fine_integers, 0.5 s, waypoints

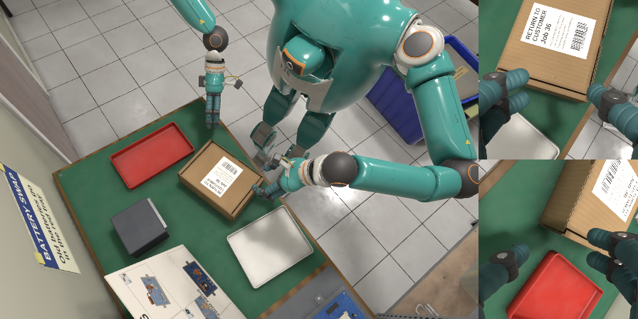R 388 -134 113, 48 36 -80, 65 46 60, 50, tips 0 -34 145, 12 33 146, -12 33 147. L 471 110 166, 16 -57 -81, -97 -25 -1, 50, tips 0 34 145, 12 -33 147, -12 -33 147. Base. Camera 782 206 911, -38 -22 -90, -61 79 6
38840,-13442,11310,12531,24390,8240,4988,0,-3396,14532,1152,3289,14649,-1152,3316,14672,47114,11007,16607,21149,-16445,7013,5028,0,3423,14550,1151,-3316,14684,-1152,-3314,14679,0,0,0

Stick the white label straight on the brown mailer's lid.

done
